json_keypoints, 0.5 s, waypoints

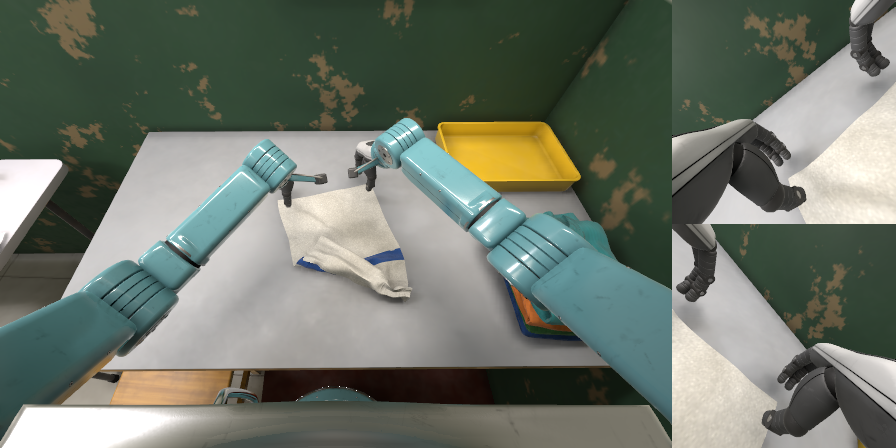R 637 -73 46, 1 0 -100, 97 24 1, 42, tips 15 18 124, 21 76 125, 4 75 125. L 589 120 45, 0 0 -100, -97 -24 0, 42, tips 15 -18 125, 21 -75 126, 4 -76 125. Base. Head 0 56. Camera 131 0 593, 56 0 -83, 0 -100 0
{"right": {"points": [636.1, -73.0, 165.8, 606.9, -80.6, 45.5, 667.2, -65.7, 46.0], "thumb": [15.1, 18.3, 124.4], "index": [21.2, 75.5, 125.2], "middle": [4.3, 75.3, 125.0]}, "left": {"points": [588.3, 119.7, 164.8, 558.3, 112.4, 44.7, 618.9, 127.1, 44.9], "thumb": [15.0, -18.1, 124.6], "index": [21.2, -75.2, 125.9], "middle": [4.3, -75.5, 125.2]}, "base": [0.0, 0.0, 0.000], "head": [0.000, 0.980]}

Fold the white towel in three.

{"right": {"points": [634.2, -72.5, 133.9, 603.9, -80.1, 14.0, 664.2, -65.3, 13.9], "thumb": [15.2, 18.1, 124.4], "index": [21.2, 75.6, 125.1], "middle": [4.4, 75.4, 124.9]}, "left": {"points": [587.3, 119.1, 135.2, 557.5, 112.0, 15.1, 618.0, 126.5, 15.3], "thumb": [15.2, -17.8, 124.6], "index": [21.1, -75.3, 125.9], "middle": [4.3, -75.6, 125.2]}, "base": [0.1, 0.0, 0.000], "head": [0.001, 0.978]}
